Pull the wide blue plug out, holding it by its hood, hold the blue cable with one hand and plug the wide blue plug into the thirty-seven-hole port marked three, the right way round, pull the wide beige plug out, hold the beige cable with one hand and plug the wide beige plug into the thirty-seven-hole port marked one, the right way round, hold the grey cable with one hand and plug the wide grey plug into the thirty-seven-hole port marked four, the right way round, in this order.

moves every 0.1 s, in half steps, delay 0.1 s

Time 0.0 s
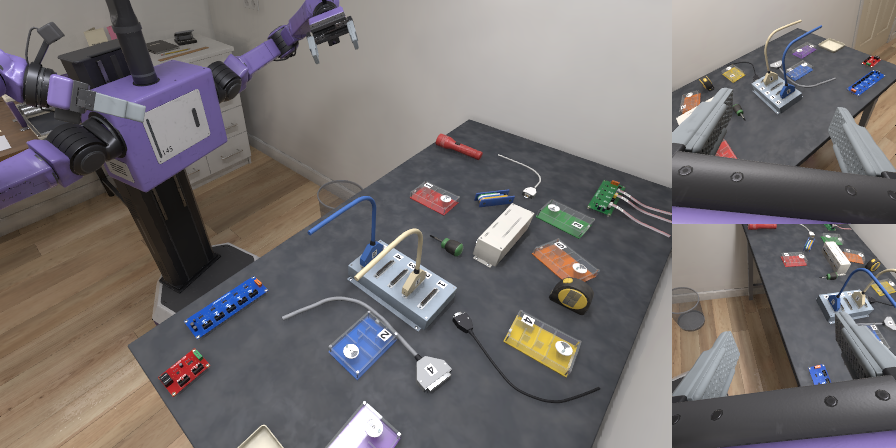C542 R410576411581548533551468420094e310611380 L501574490516533407405531495094e455599603

hold
B503500499
B511500496
B523500492
B536500488
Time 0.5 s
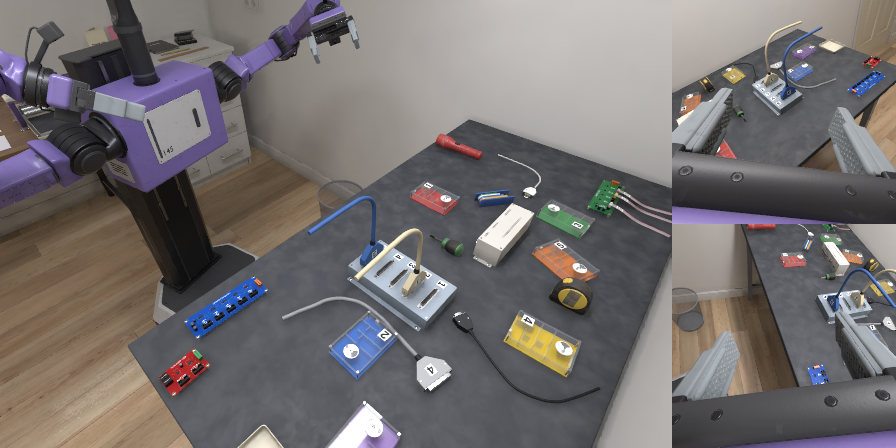C542 R412576409582548532550468420094e312611378 L504574488515532407405531496094e459599600

B547499485
B556499482
B563499480
B568499479
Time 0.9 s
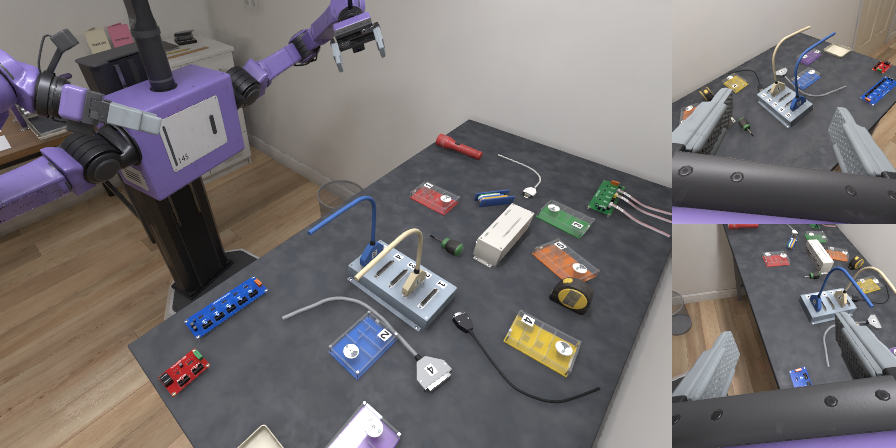C542 R423576397583548529547468418094e320611372 L519574472511533406405531499094e475599589

R501500498 B571498476
B572498476
L499500497 B571499478
B568499480
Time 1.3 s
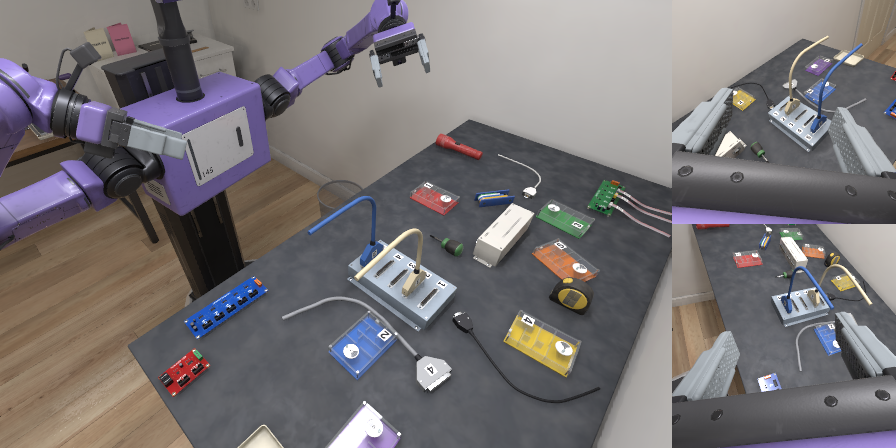C542 R440576378585548523542468415094e335611360 L540574447505533406405531506094e503599567

B562499480
B553499481
L496498502 B543499486
R495498504 B533500490
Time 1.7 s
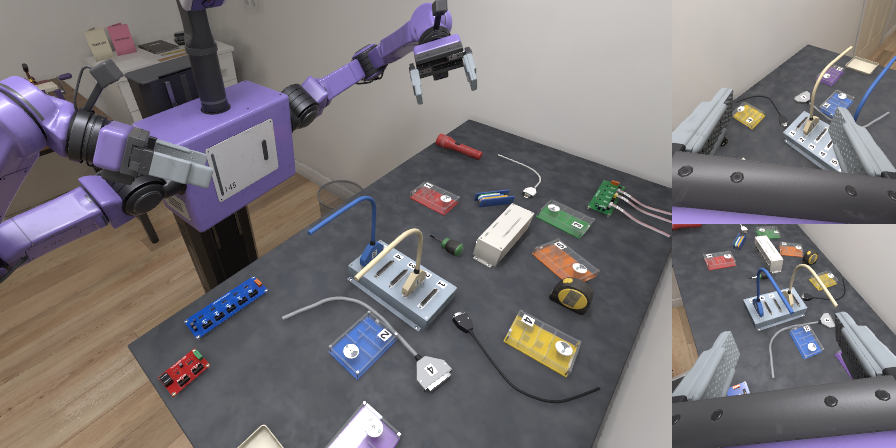C542 R455576360586548519537468413094e350611347 L558575422499533406406531511094e531599542

B521500495
hold
hold
hold
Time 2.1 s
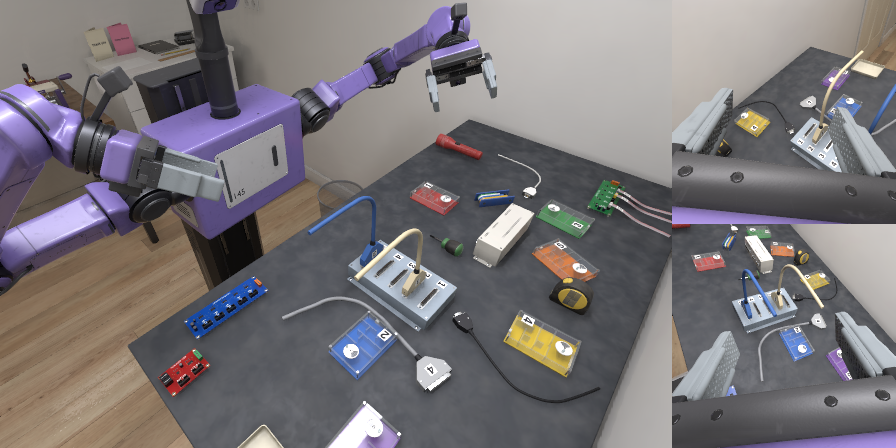C542 R458576356586548518536468412094e353611344 L562574418499533406406531512094e536599537

hold
hold
L504502498
hold
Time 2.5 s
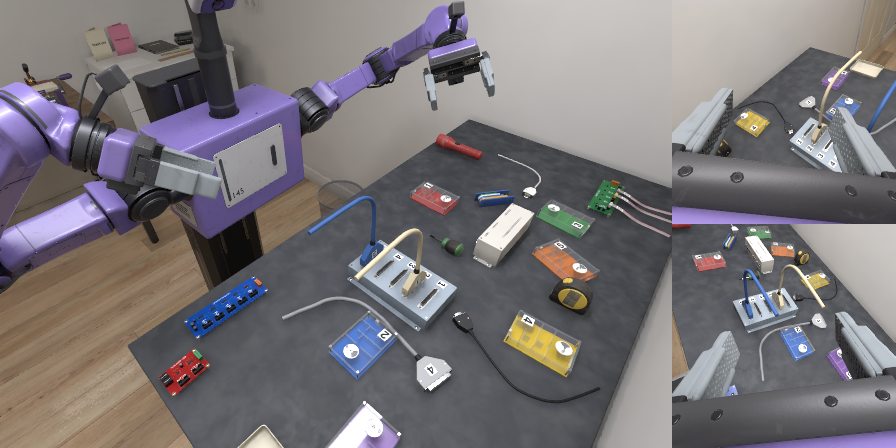C542 R457576356586548518536468412094e353611344 L562574418499533406406531512094e536599538

hold
hold
hold
R503500499 L500502500
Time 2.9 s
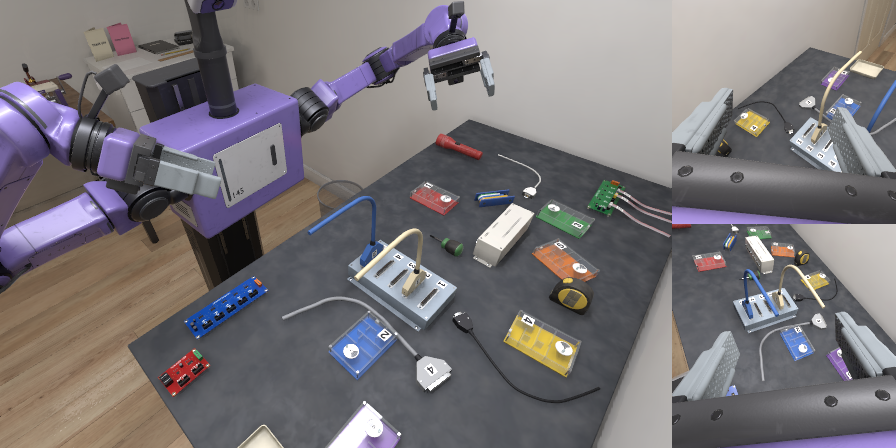C542 R457576356586548518536468412094e353611344 L561574418499533406406531512094e536599538

R510502503501498503500 L494512499504504500500
R518504508500496507500 L488528498508510502500
R536510514499492513500 L481552494514516503500
R552514518501490519500 L473572491520524505500
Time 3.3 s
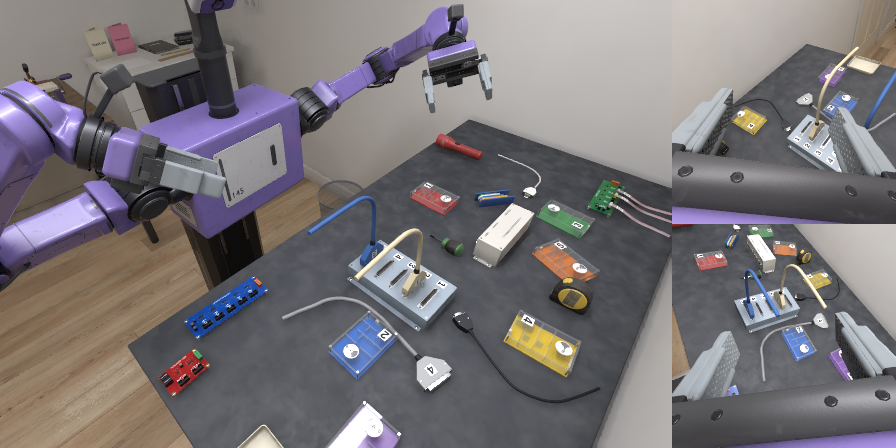C542 R459576357585550519538469413094e353610343 L560577418496535406406530515094e536599537

R568518525499486525500 L467590490527530506500
R578518529499484530500e564410477 L460602489529534505500
R585520533500484532500 L458608490531534506500
R587520534500482532500 L458610490531536506494
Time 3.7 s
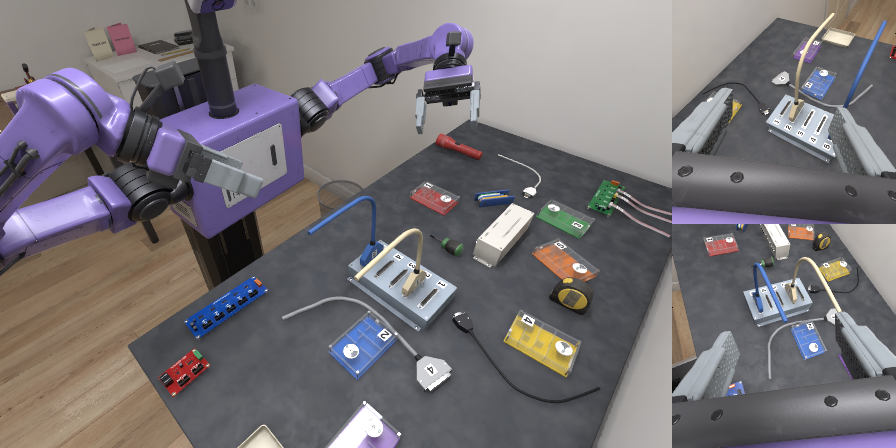C542 R471579362573563526550476417094e363594339 L554593416478549416410523537094e538598535

R590520533500482532500 L458610490533536507500
R588520532500482532483 L456610489533536507483
R590522533500482532500 L452614487531534506500
R589526535500484532472 L451614481529532505484
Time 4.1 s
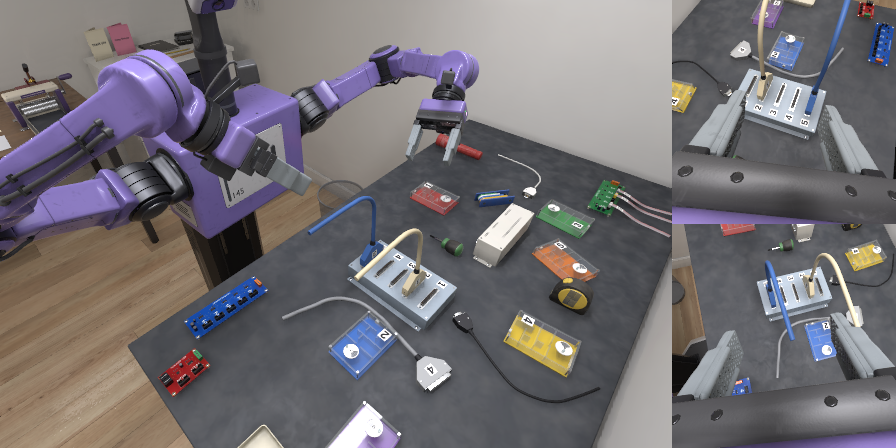C542 R484582366559574532560485422077e376583338 L548609414463560430417513555071e540596531

R586532535499484530500 L446614474525528505500
R580538537501486526484 L445608466521524503487
R568544534501488519500 L444598461515516502500
R556544532501492514490 L446586458509510500490
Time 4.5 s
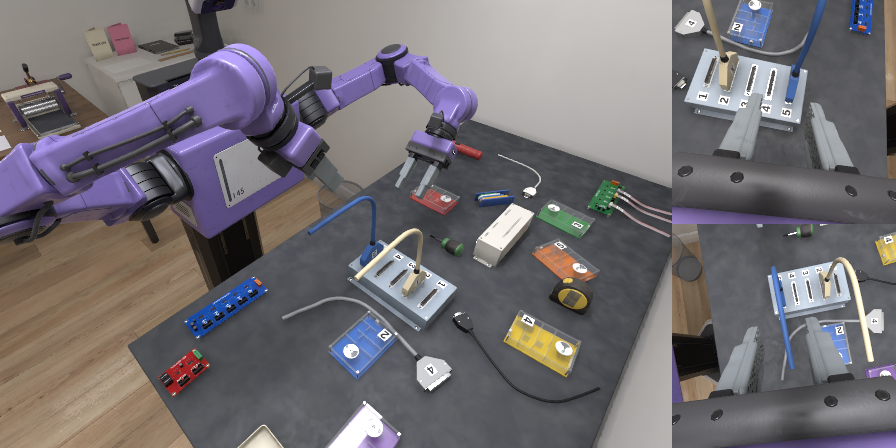C542 R498588372542583536569497428042e394573340 L539627410451568445427502568042e543593522

R537540524 L455566463504504500500
R525530517 L464548470
R511520509 L480526482
hold
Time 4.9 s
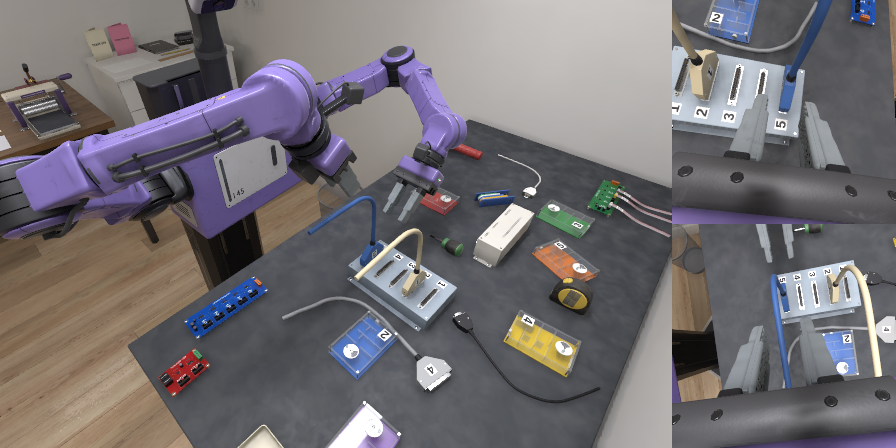C542 R504594376537585538571500429032e404571341 L532638404449570449429500571032e546592515

hold
R499500502500500500500
hold
hold
R498500499 L491508495500500500497
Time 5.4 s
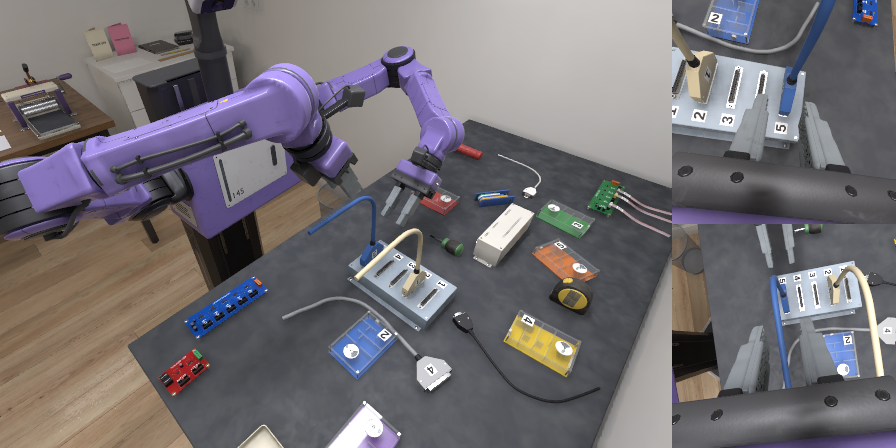C542 R504595376537585538571500429032e404571341 L532639403449570449429500570032e547592514

R496502500 L481516489500500500497
R494504499 L467530481
R493506500 L458538473
R491506500 L457542471
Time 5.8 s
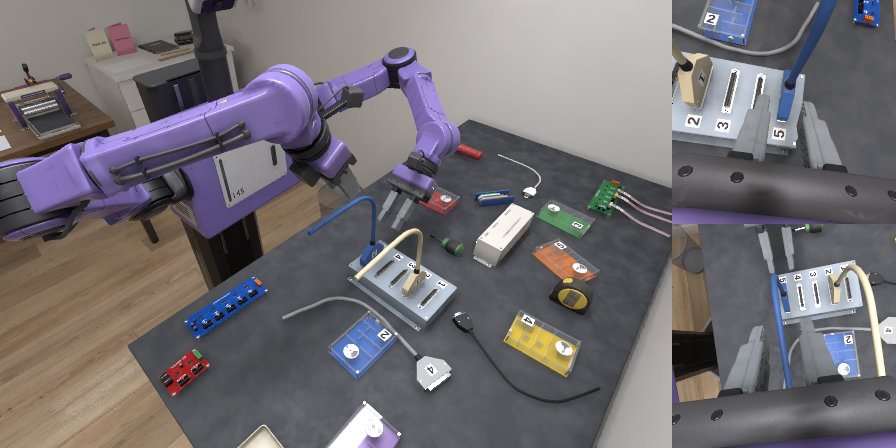C542 R504595376537585538571500429032e404572340 L527643401449570449429500570029e547592512

R490506501 L460542470
R490506501 L465538473
R490506501 L470534476
R493506500 L477528480
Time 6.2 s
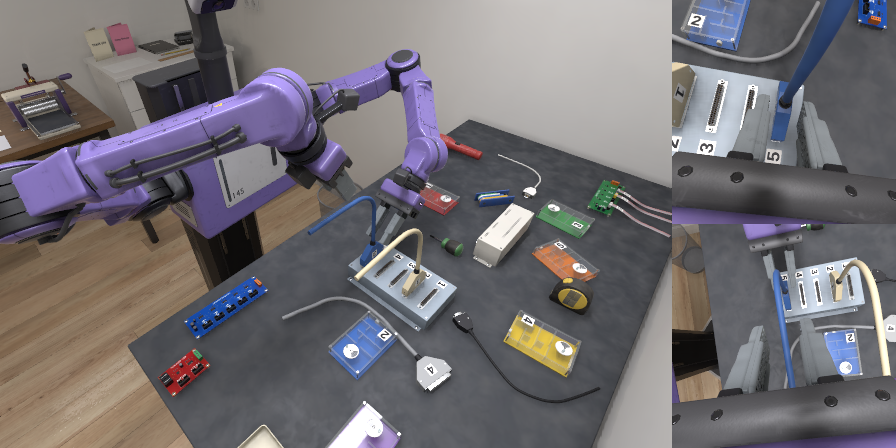C542 R502596376538585538571500429032e402572340 L521649396449570449429500571029e549592506

R493504500 L482524483
L488516489
hold
hold
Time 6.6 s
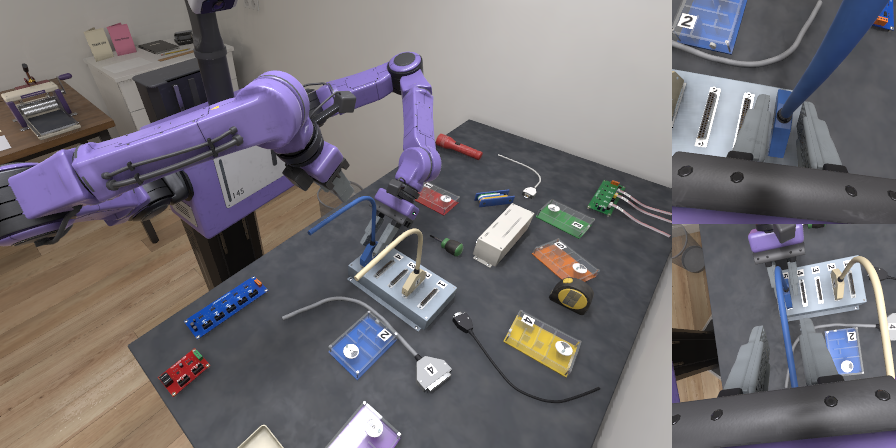C542 R501597376538585538571500429032e401573340 L519652394449570449429500570029e549593503

hold
L500500500500502500471
hold
hold
L500500500500500500500
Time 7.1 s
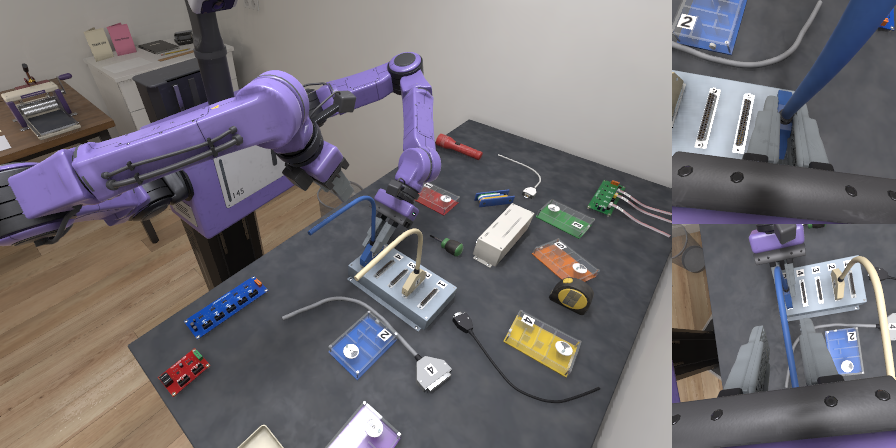C542 R501597377537585538571500429032e401573340 L519652394449570449429500571014e549593503

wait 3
R502502501 L497496498499500502500
R502504501 L495490497497500501500
R503506502 L492488493498500499500
R501508503 L489486491502500497500
R501508503 L488484489506500494500e493470480
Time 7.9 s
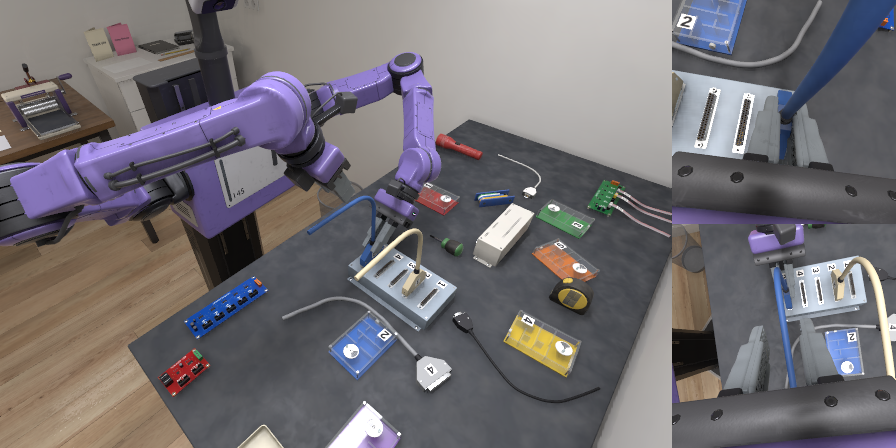C542 R502598377537585538571500429032e402573339 L519652394449570449429500571014e549592503

R500510504 L488484489508500491500
R500510504 L491484492
R500512504 L495484497
R501514505 L502484504495500501500
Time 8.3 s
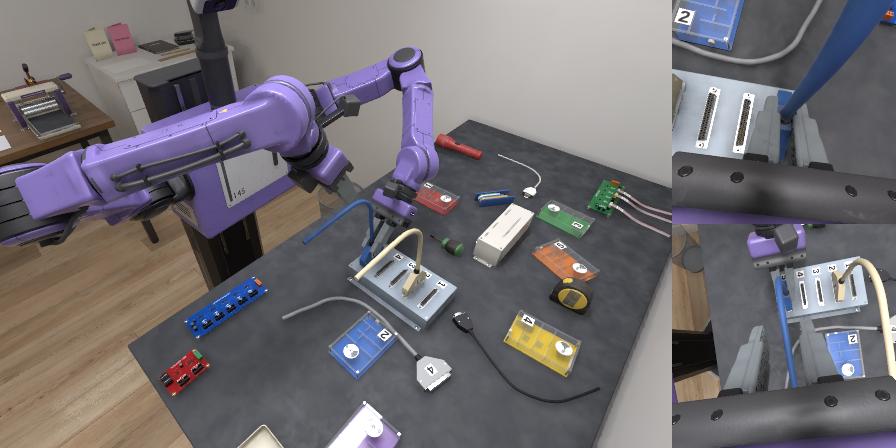C542 R503599378537585538571500429032e402573339 L519652393453575453429499571014e548588500

R501514505 L508482509490500506500
R502514508 L509480512487500511500
R504512509 L511478513483500513500
R504510509 L508478509486500513500
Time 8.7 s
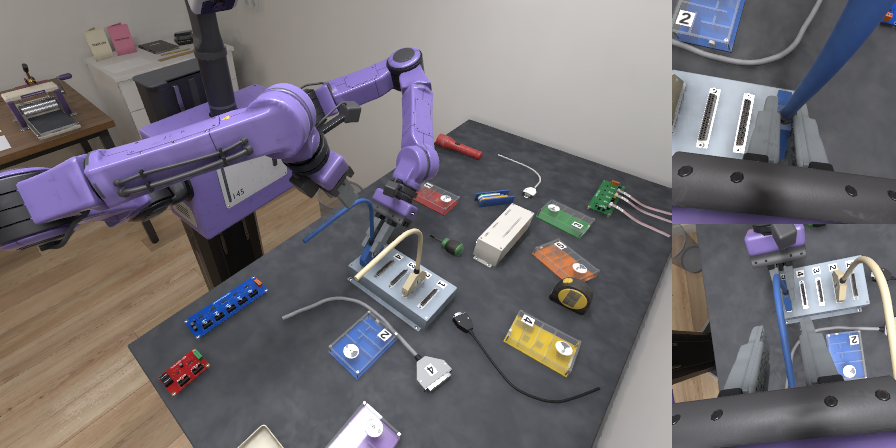C542 R503602378537585538571500429032e403574339 L519652394450571450429500571014e549591503

R504510509 L506478506
R503508506 L501484503
R503510502 L494488494504500498500
R503508499 L493486492505500496500
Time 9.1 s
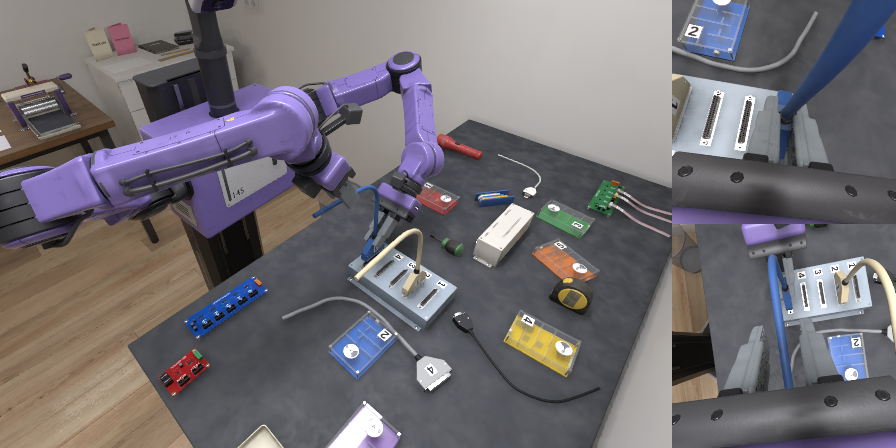C542 R504603380537585538571500429032e404574339 L520648395448566447429501570014e549593506

R502506501 L494484494506500494500
L497486498
hold
hold
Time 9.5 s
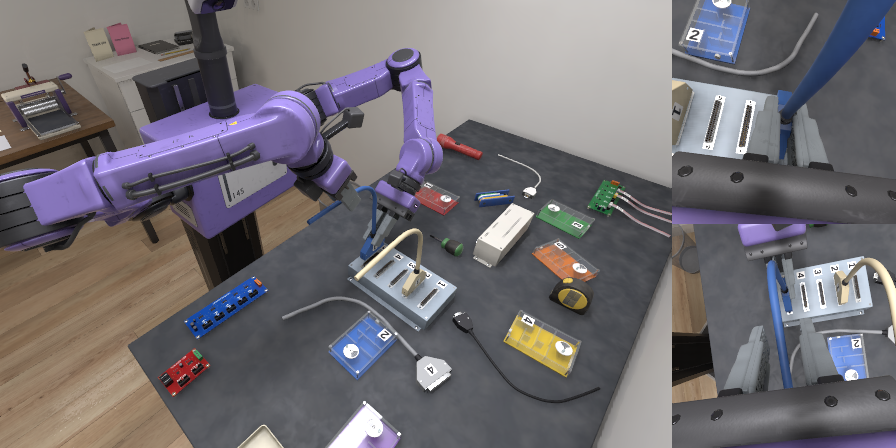C542 R505604379538585538571500429032e404574339 L519646394450569449429501570014e548590504

R500500500499500502468
hold
hold
hold
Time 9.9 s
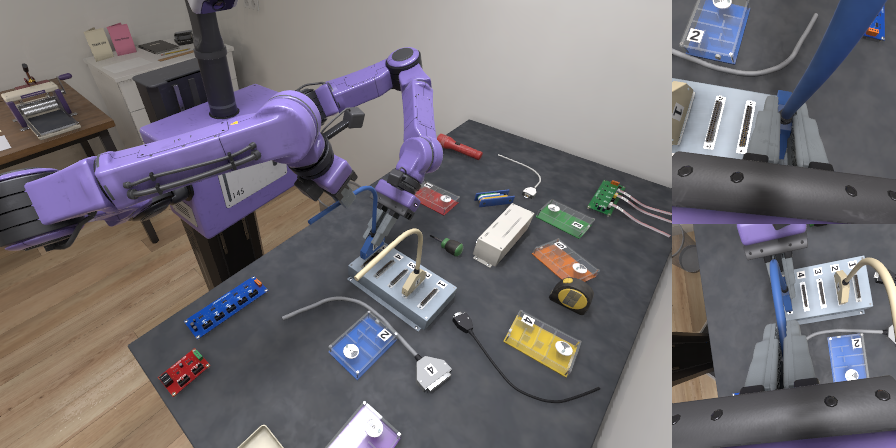C542 R505604379537585537571500429008e404574339 L519646394449569449429500570014e548590504

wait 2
R511500488 L511500488
R526500475 L526500475
R543500458 L543500458502502501500
R555502444 L554500446
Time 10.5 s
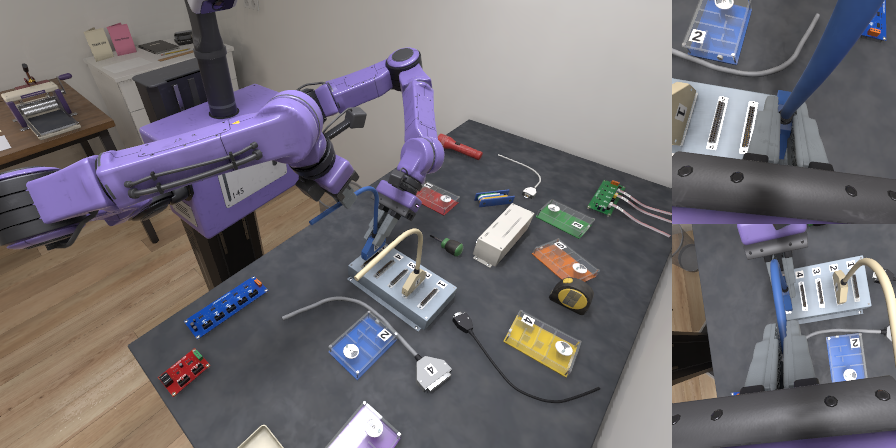C542 R506604378537585537571500429008e406574339 L520646393449569449429501571014e549590503

R559502437 L561502438503500499500
R558506439 L558504439
R545514454 L545514454
R529524470499500497500 L529522470
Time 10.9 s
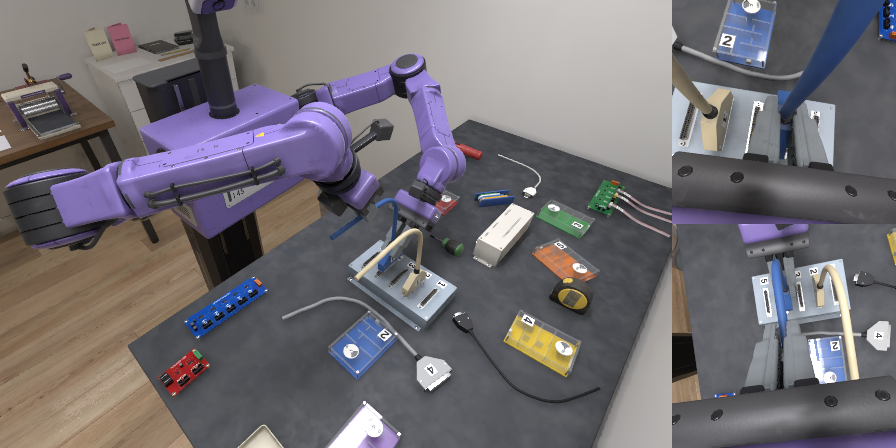C542 R515605369536585538571501430008e413575340 L529646383449570450430499571014e550591493

R512522486 L514522487
hold
hold
hold
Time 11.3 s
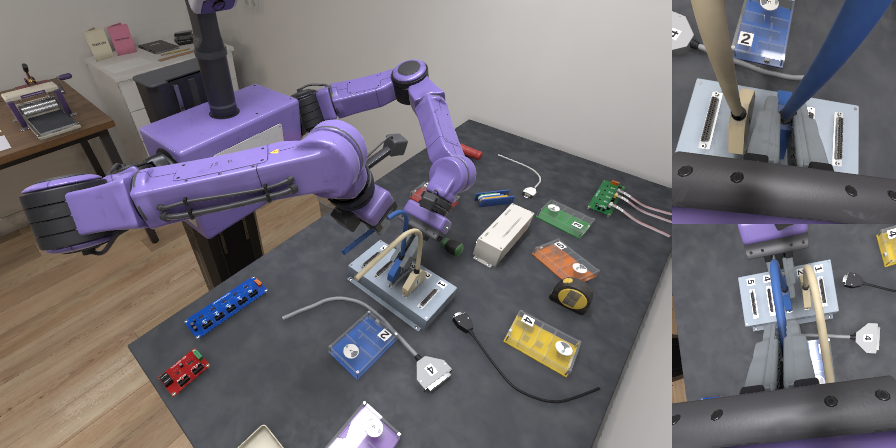C542 R519608365537585537571500430008e416576339 L533650380449570450429499571014e550593489

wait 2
R500500500
R500502500 L499502502
R501506503 L499504502498502499500
R501508503 L499508502
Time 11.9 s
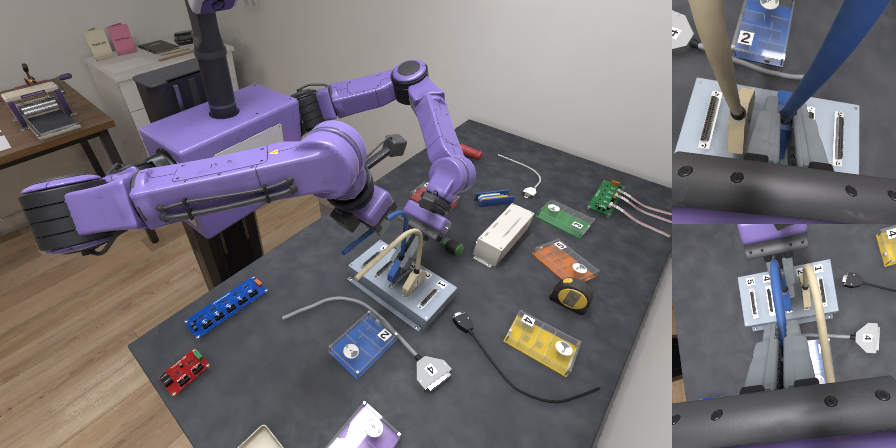C542 R519608365537585537571500430008e415576339 L533650380449570450429500571014e550593489

R500508500 L500510500
R500506500 L500512500501500498500
L500514500
R500504500 L500518500
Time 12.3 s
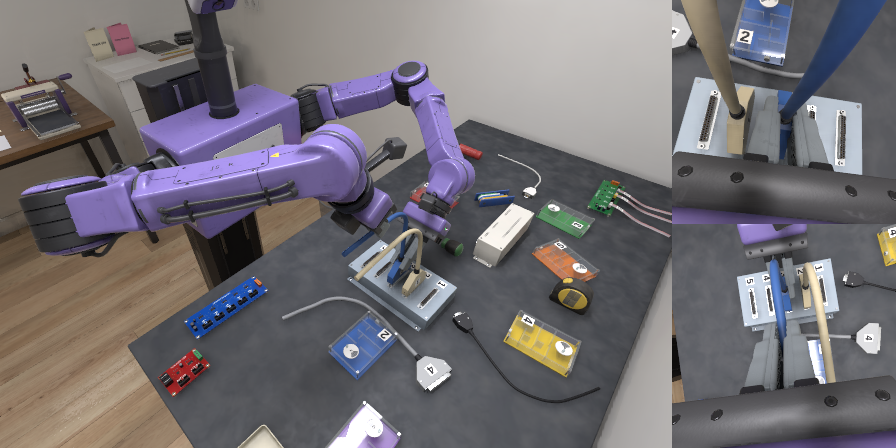C542 R518609365537585537571500430008e415577339 L533651380450570450430501571014e551594489

R500504500 L500522500503500499500
R501506498 L500526500504500500500
L500530500
R504506498 L500534500e500502488
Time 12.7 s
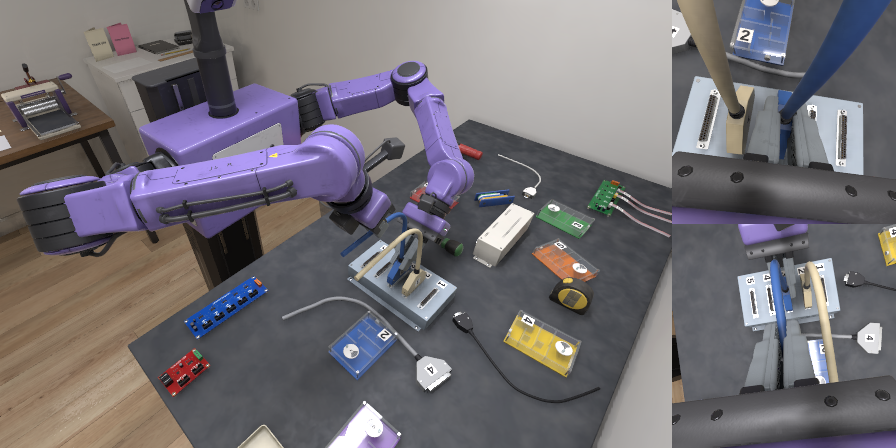C542 R518610366538585537571499430008e415577339 L533651380450570449430501571014e551594489

R504506498 L500538500505500499500
L498542499
L498546499
L498548499
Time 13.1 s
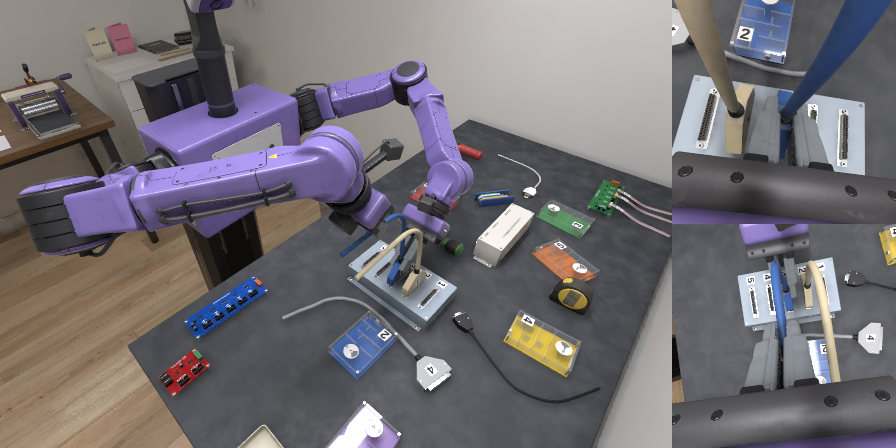C542 R518610366538585537571499430008e415577339 L533652380450570449429501571014e551594488

R505504496 L504504498502500501500
L502504497504500500500
hold
hold
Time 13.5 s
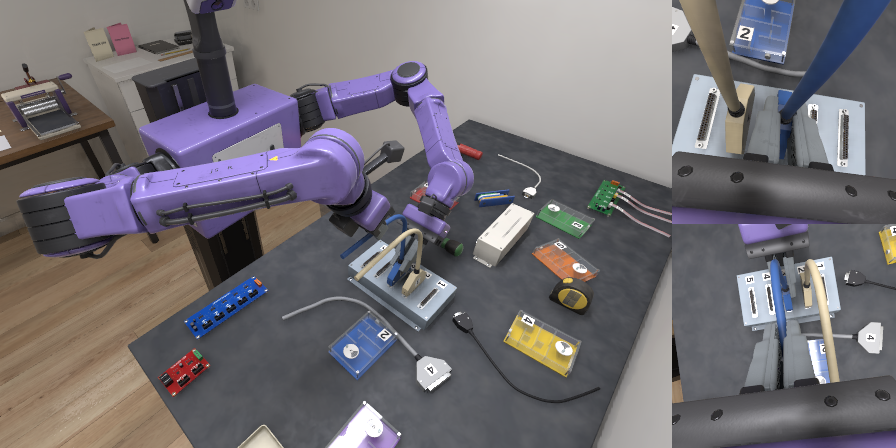C542 R519611365537585537571500430008e415578339 L533652380449570450429499571014e551594488

hold
hold
L498498499504500498500
L498494499
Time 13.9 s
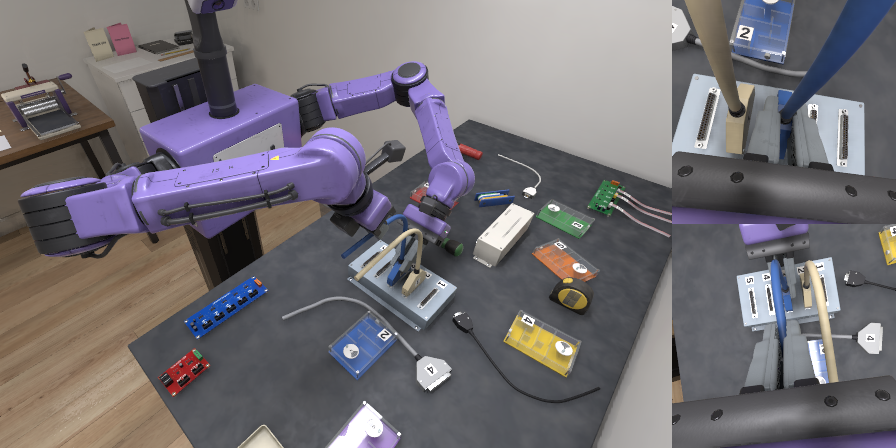C542 R518611366537585537571500430008e415577339 L533652380449570450429499571014e551594488

L498492499
L497492501502500497500
hold
hold
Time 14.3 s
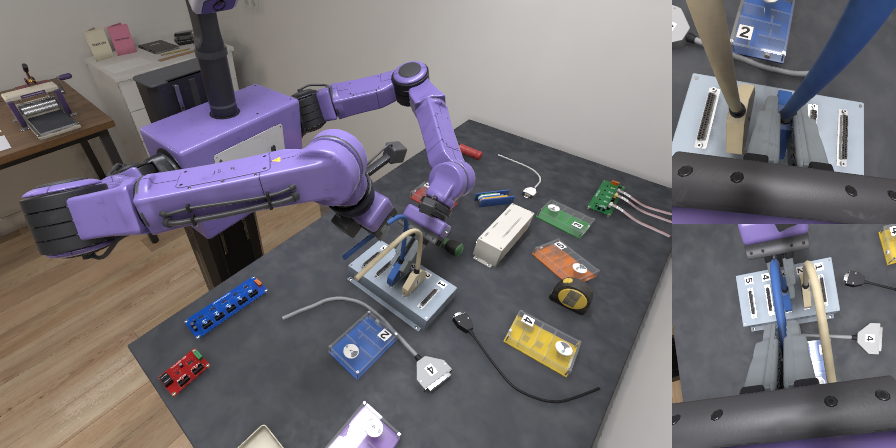C542 R519611365537585537571500430008e415577339 L533652380449571451429499571014e550594488

hold
L497498501500500500500
hold
hold
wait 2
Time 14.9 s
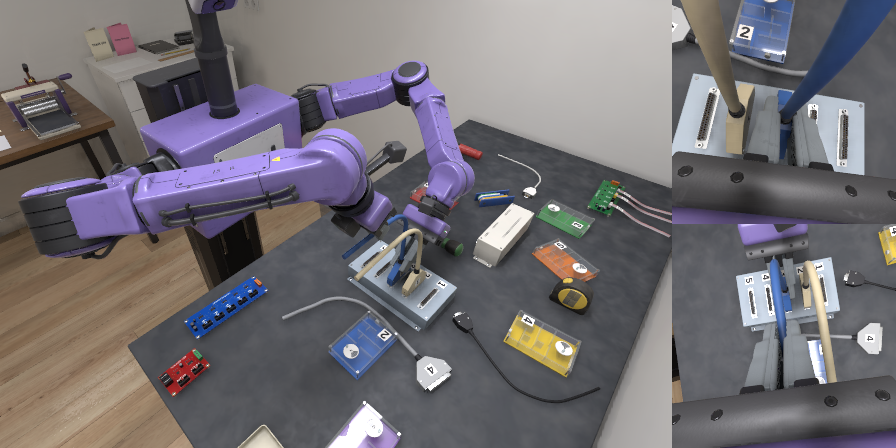C542 R519611365537585537571500430008e415577339 L533652380450571450429500571014e550594488

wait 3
R500500500500500500522 L497498501500500500516
hold
hold
R500500500 L502504501
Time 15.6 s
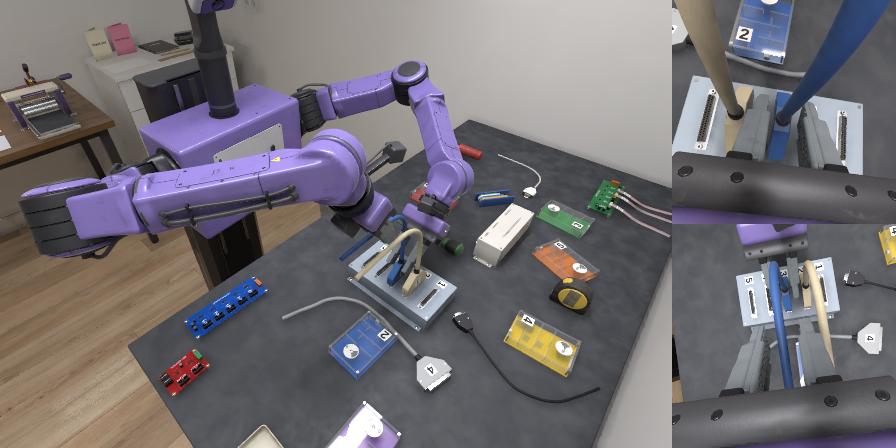C542 R519611365537585537571500430030e415577339 L533652380450571450429500571030e550593488

R498498499 L503500502
R493488496 L509488508
R490474490 L518470517
R486456480 L530454529
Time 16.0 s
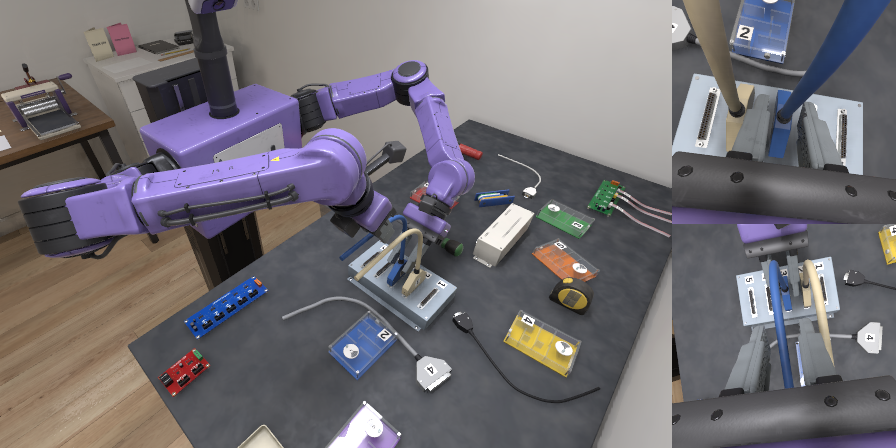C542 R518610365537585537571500430030e415577339 L534651380450571450429500571030e550593488

R490446473 L540446530
R512448468 L555452513
R533458466 L561464491499500502500
R543474469 L556482474
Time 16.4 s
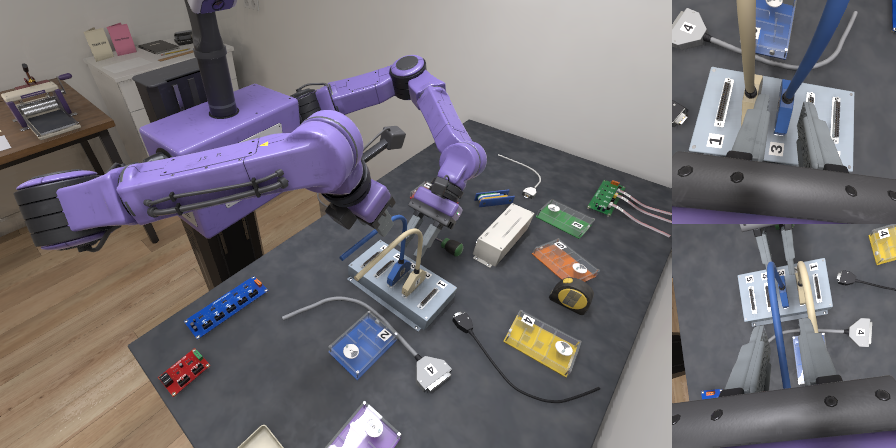C542 R518601360537585537571500430030e417575341 L542643384450571450429500571030e550592492

R539486476 L542494471497500501500
R523494488 L524502479
hold
R502496501
